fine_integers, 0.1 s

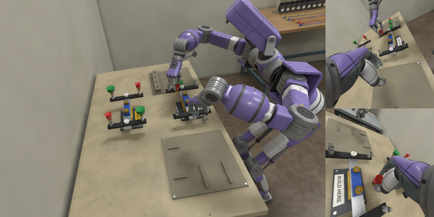R 548 -96 150, 0 0 -100, 64 77 -1, 14, tips 15 26 124, 16 65 125, 7 45 63, -11 43 56. L 506 247 196, 0 1 -100, -38 93 0, 42, tips 15 -18 124, 24 -75 126, 6 -75 125, -10 -40 66. Base. Camera 706 982 825, -5 -80 -60, -99 13 -9
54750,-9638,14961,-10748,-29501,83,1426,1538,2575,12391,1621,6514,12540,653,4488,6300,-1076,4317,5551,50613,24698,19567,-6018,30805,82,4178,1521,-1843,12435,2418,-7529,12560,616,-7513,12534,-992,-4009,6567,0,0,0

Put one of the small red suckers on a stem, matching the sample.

55707,-4271,15761,-10750,-29552,-13,22,1701,4202,11960,1812,4885,12051,654,4497,6302,-1079,4319,5543,50610,24697,19600,-6016,30801,63,4159,1513,-1863,12433,2420,-7518,12560,612,-7488,12537,-994,-3994,6568,-16,9,3
